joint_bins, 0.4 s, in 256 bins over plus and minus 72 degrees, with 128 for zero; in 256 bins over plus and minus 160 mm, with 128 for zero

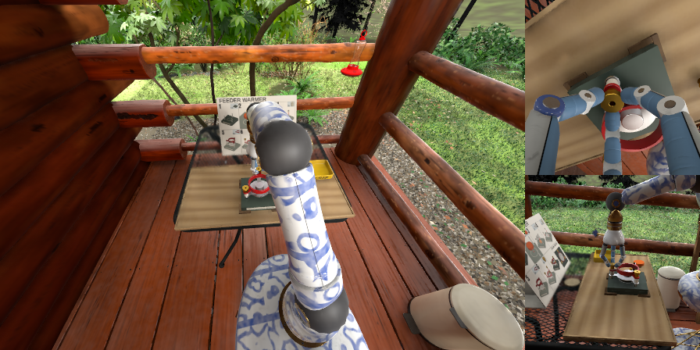R joints -22 29 -22 86 11 67 152, 556 55 844, 0 0 -100, -90 -43 0, 21, tips 0 -19 146, 16 10 146, -16 9 147. Torso joints 353. Camera 19 137 1377, 67 -12 -73, -18 -98 0

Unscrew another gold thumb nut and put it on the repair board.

140 126 146 128 118 127 46 11 128 130 127 127 127 127 130 127 127 128
